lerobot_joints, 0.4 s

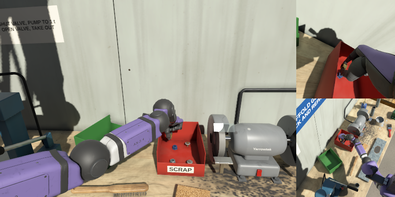R joints 39 69 30 -29 -57 8, 680 -424 71, 8 -1 -100, 95 -29 8, 0, tips 15 33 122, 16 65 123, 7 32 71, -8 28 66, -16 30 58. Torso joints 205. Camera -98 -435 570, 92 12 -37, 12 -99 -5
{"j1.pos": 39.3, "j2.pos": 69.3, "j3.pos": 29.9, "j4.pos": -28.5, "j5.pos": -56.7, "j6.pos": 7.6, "grip.pos": 0, "thumb_x.pos": 14.9, "thumb_y.pos": 32.7, "thumb_z.pos": 122.0, "index_x.pos": 15.8, "index_y.pos": 64.6, "index_z.pos": 122.6, "middle_x.pos": 6.8, "middle_y.pos": 31.7, "middle_z.pos": 71.4, "ring_x.pos": -7.6, "ring_y.pos": 28.2, "ring_z.pos": 65.8, "little_x.pos": -16.4, "little_y.pos": 30.5, "little_z.pos": 57.6, "t1.pos": 205.0}

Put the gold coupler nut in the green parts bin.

{"j1.pos": 39.5, "j2.pos": 68.7, "j3.pos": 34.2, "j4.pos": -30.9, "j5.pos": -58.7, "j6.pos": 10.2, "grip.pos": 0, "thumb_x.pos": 16.2, "thumb_y.pos": 44.0, "thumb_z.pos": 118.5, "index_x.pos": 17.1, "index_y.pos": 53.7, "index_z.pos": 120.7, "middle_x.pos": 6.8, "middle_y.pos": 32.1, "middle_z.pos": 70.5, "ring_x.pos": -8.2, "ring_y.pos": 28.2, "ring_z.pos": 63.9, "little_x.pos": -16.1, "little_y.pos": 31.0, "little_z.pos": 57.5, "t1.pos": 205.0}
